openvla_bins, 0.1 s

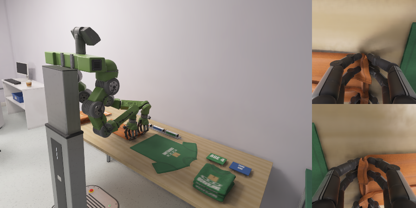R -209 278 1524, -14 93 34, -77 -32 55, 13, tips 18 -14 146, 18 16 146, -18 14 147, -18 -18 147. L -123 251 1632, -14 93 34, 77 32 -55, 10, tips 19 13 146, 18 -13 147, -18 -14 147, -18 13 147. Base. Camera 733, 6 -96 -29

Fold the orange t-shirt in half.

127 128 128 128 128 128 13 128 129 128 128 127 128 128 127 128 128 129 128 127 128 129 128 128 128 0 128 127 128 128 129 128 128 129 128 128 127 128 128 128 128
